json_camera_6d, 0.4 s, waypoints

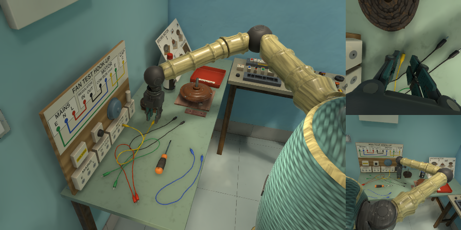R -91 6 1204, -6 71 70, 93 29 -21, 28. Camera 835, 2 -76 -65
{"arm": {"position": [-0.091, 0.006, 1.204], "rotation": [0.355, -0.638, 0.683, 0.932, 0.292, -0.212], "gripper": 0.028}}

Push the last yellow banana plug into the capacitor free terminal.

{"arm": {"position": [-0.097, 0.030, 1.219], "rotation": [0.361, -0.635, 0.683, 0.933, 0.250, -0.260], "gripper": 0.028}}
